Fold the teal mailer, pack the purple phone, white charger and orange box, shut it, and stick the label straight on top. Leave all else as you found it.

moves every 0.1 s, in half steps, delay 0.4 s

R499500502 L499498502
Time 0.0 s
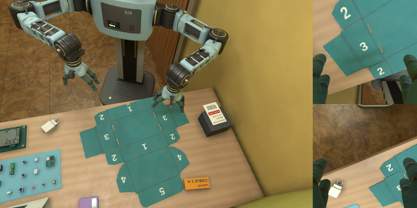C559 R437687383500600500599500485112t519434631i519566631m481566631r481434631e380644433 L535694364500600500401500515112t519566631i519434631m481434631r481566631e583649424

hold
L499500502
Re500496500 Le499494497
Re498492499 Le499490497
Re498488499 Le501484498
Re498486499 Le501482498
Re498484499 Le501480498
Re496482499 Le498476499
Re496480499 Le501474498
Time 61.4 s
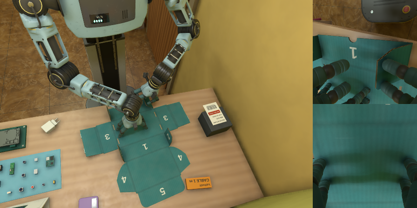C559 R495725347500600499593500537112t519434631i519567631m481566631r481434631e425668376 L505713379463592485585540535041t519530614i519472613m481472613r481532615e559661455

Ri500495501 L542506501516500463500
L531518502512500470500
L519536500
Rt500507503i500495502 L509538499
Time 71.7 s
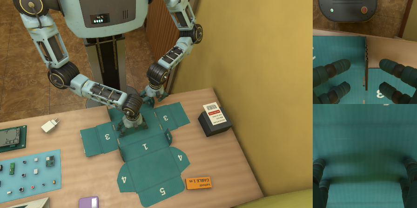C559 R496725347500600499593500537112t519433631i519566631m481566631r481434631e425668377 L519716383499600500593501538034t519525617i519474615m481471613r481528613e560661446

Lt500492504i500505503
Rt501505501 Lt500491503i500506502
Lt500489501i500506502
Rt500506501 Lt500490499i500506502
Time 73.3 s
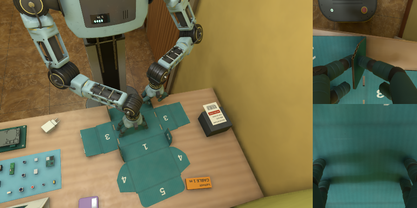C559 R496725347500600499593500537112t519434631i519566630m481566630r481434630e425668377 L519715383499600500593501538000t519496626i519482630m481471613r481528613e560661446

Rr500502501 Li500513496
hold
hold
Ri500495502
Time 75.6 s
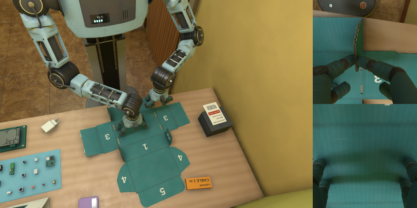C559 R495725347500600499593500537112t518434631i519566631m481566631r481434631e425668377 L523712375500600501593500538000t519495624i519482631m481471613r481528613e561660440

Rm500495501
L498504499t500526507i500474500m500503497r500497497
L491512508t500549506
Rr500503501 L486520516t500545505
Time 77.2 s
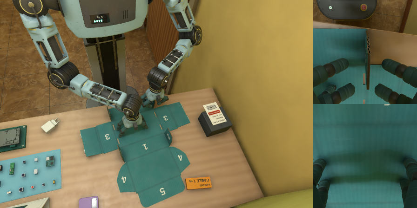C559 R495725347501600499593500537112t519434630i519567631m481566631r481434631e425668377 L520718379500600500593500538041t518529614i519472615m481479609r481522609e559662444

Lt500494499i500506499m500502503r500498503
L499502502t500494499i500506499m500504501r500496501
Lt500495499i500506499
L501504503t500495500i500505500m500505500r500495500
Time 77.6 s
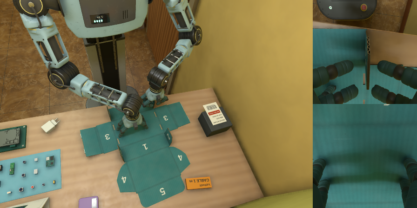C559 R495725347501600499593500537112t519434631i519566631m481566631r481434631e425668377 L520718379500600500593500538028t519523610i519479610m481484606r481516606e559662444

L499504502t500495500i500505500m500505500r500495500
Rr500503502 Lt500495500i500505500m500505500r500495500
Lt500495500i500505500m500505500r500495500
L500500500t500495500i500505500m500505500r500495500
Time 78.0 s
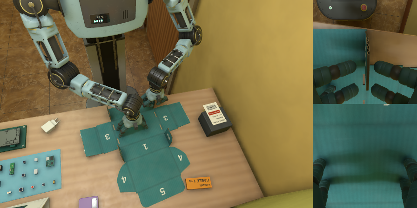C559 R495725347500600499593500537112t519434631i519566631m481566631r481434631e425668377 L520718379500600500593500538020t519518609i519482609m481484609r481516609e559662444

Lt500495500i500505500m500505500r500495500
Rt500506502m500496501r500504501 Lt500495500i500505500m500505500r500495500
Lt500495500i500505500
Lt500497497i500505496m500505496r500495496
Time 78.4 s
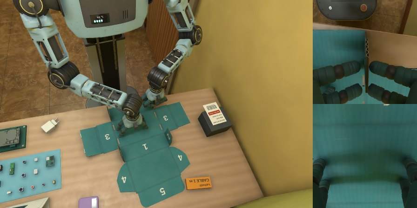C559 R496725347500600499593500537112t519434631i519566631m481566631r481434631e425668377 L520719380500600500593500538008t519512609i519488609m481490609r481511609e559662444

Lt500493493i500512489m500511489r500489489
Lt500490489i500518482m500517483r500483483
Lm500516484
Ri500493503 Lt500489491m500516485r500484485
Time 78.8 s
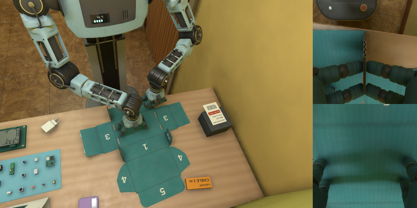C559 R495725347500600499593500537112t518434631i519566631m481566631r481434631e425668377 L520719380500600500593500538000t519507610i519492610m481494610r481507610e560661445

Lr500484485
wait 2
Rt501506501 L500496494
Ri500492502 L505494485
Rm500495502 L508492477
Rt501506502r500504502 L512492470
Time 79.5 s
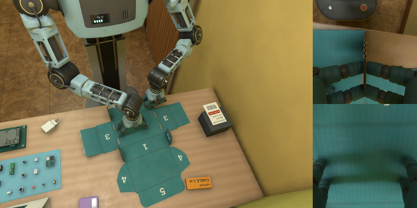C559 R495725347500600499593500537112t518434631i519566631m481566631r481434631e425668377 L520719380500600500593500538000t519506608i519494608m481495607r481505607e559661445

Ri500492503 L514494465
Rt501506503 L516496457
L517500455
L518506451
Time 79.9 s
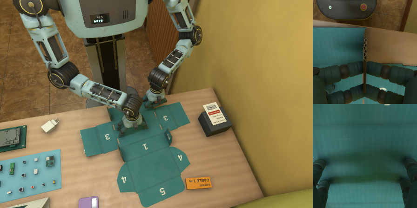C559 R495725347501600499593500537112t519434630i519566631m481566631r481434631e425668377 L521718378500600500593500538000t519506608i519494608m481495607r481505607e559661443

Rm500496502 L518512453
L517518455
L516524459
Rt500505502 L513528460
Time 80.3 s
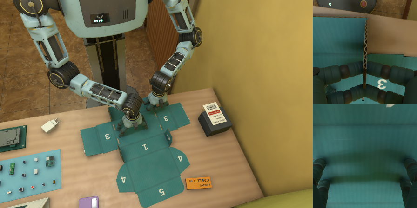C559 R495725347501600499593500537112t519434631i519566631m481566631r481434631e425668377 L523717373500600501593500538000t519506607i519494608m481495607r481505607e559661439

L511532466498500499500
L509532472
R492526504502500501500 L509532480
Ri500492503 L506530483
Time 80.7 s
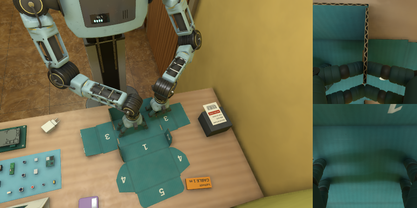C559 R495725347500600499593500537112t519434631i519566631m481566631r481434631e425668377 L526719366500600501593500538000t519506607i519494607m481495607r481505607e558661434

L504522489
Rr500505502
Rt500505503 L501508496
hold
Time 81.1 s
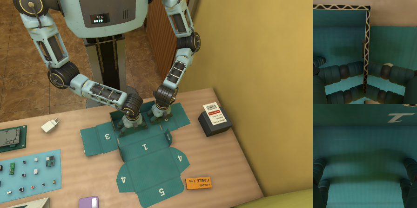C559 R495725347500600499593500536112t519434631i519566631m481566631r481434631e425668377 L528724361500600501593500537000t519506607i519494607m481495607r481505607e556662431

hold
Rt501506502 Lt500494496i500510492m500511492r500489492
L503504499t500499500i500502499m500502499r500498499
Ri500492504 Lt500502500i500498500m500498500r500502500
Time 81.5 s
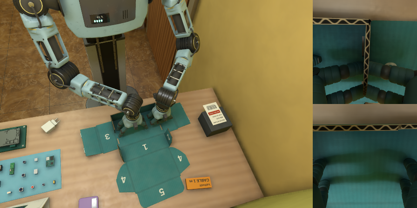C559 R495725347500600499593500536112t518434631i519566631m481566631r481434631e425668377 L528726360500600500593500537000t519506607i519494607m481495607r481505607e555662430

L505502497t500504500i500497500m500496499r500504499
Rt501505502 L508494490t500508500i500493500m500492499r500508499
Rt501505501i500492503 L512484477t500514500i500483500m500484500r500515500
L518474458t500513501i500486501m500486501r500514501
L523470442i500491501m500490501
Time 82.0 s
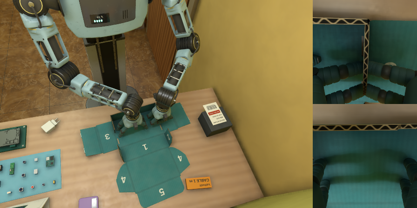C559 R495725347500600499593500536112t518434632i519566631m481566631r481434631e425668377 L528726360500600500593500537000t519507608i519492608m481494609r481506609e555662430

L524472434
Ri500491502 L523478436500502500500
Rr500505501 L520486439r500501500
Rt500505502 L521490444
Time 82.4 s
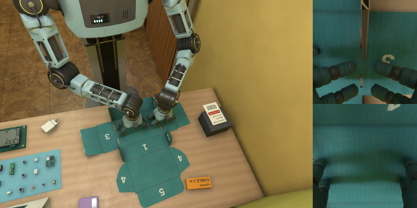C559 R495725347500600499593500536112t519434631i519566632m481566631r481434631e425668377 L530724357500600500593500537025t519520608i519479608m481481608r481519608e556661428

L513494460
Rr500505502
L500498494
Ri500492503
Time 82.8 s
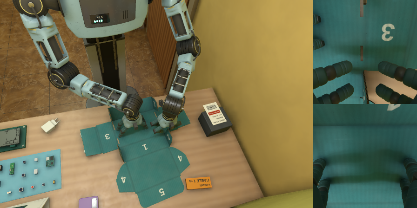C559 R495725347501600499593500536112t519434631i519566631m481566631r481434631e425668377 L534720346500600500593500537031t519524608i519477609m481477609r481523609e554658419

hold
hold
Lt500495500i500505500m500505500r500495500
L498500499500502500500
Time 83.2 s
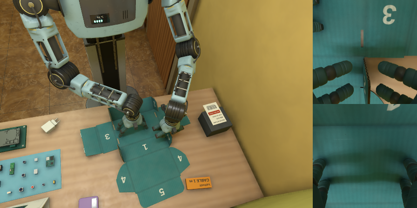C559 R495725347500600499593500536112t519434631i519566631m481566631r481434631e425668377 L536719341500600500593500537031t519524608i519477609m481477609r481523609e553656415

Li500505500m500505500r500495500
Lt500496500i500505500m500505500r500495500
Rt500506503m500496501r500506503 Lt500496500i500505500m500505500r500495500
Lt500496500i500505500m500505500r500495500
Lt500496500i500505500m500505500r500495500
